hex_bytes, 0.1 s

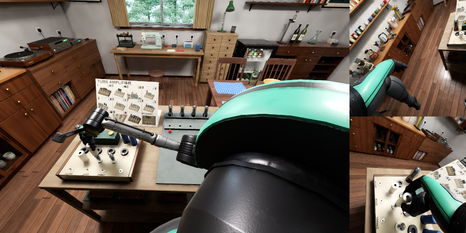R -358 481 349, -11 99 -10, -77 -2 64, 21, tips 15 26 124, 23 62 125, 7 61 125, -10 43 56, -22 42 51. L -496 166 -209, 0 100 0, 77 0 -64, 96, tips 15 12 123, 21 -106 124, 4 -106 125, -13 -107 122, -28 -104 102. Base. Head -50 40. Camera 660, 1 66 75, 100 -2 0

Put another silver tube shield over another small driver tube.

7FC7FC84280A80B802EF1800800800800800800800800800800800800800800800800800800800800800000800800800800800800800800800800800800800800800800800800800800
